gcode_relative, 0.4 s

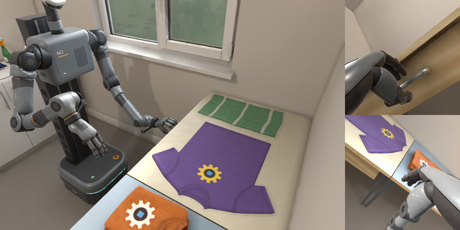R 552 -289 251, 0 0 -100, 100 0 0, 96, tips 17 -13 122, 29 106 123, 6 107 125, -18 107 121. L 658 178 52, 90 0 -44, -44 0 -90, 37, tips 17 -20 124, 26 -74 125, 6 -74 125, -15 -74 121. Base. Camera 1237 -702 911, -45 68 -57, 84 54 -2

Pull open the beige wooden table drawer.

T2 G91 G1 X9.7 Y-0.8 Z-0.1 A0.0 B0.0 C0.0 S37.7
